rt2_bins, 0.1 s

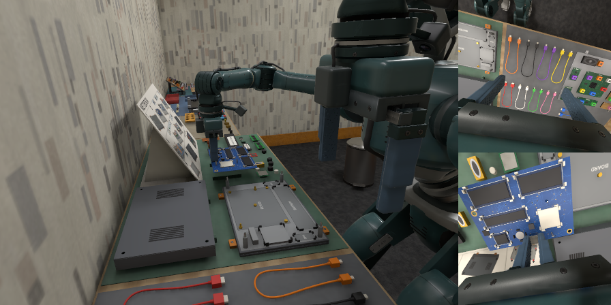R 513 -185 96, 1 0 -100, 0 100 0, 15. L 398 318 266, 0 -1 -100, 0 100 -1, 110. Base. Camera 570 576 407, -12 -92 -37, -99 15 -5

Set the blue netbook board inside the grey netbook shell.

0 126 143 128 128 128 128 255 128 128 128 128 128 128 0 128 128 128
